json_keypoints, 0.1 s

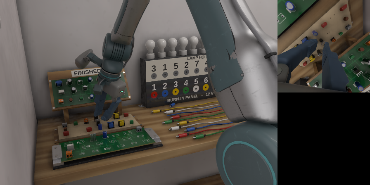R 628 -46 57, 35 12 -93, 89 28 37, 20. Base. Camera -98 347 398, 75 -58 -32, -62 -78 -3
{"arm": {"points": [586.0, -60.5, 168.4, 610.6, -51.6, 49.6, 646.4, -40.5, 64.7]}, "base": [0.0, 0.0, 0.000]}

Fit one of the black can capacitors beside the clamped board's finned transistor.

{"arm": {"points": [594.8, -65.3, 167.7, 624.6, -66.4, 49.8, 661.5, -67.1, 66.0]}, "base": [-0.2, 0.0, 0.000]}
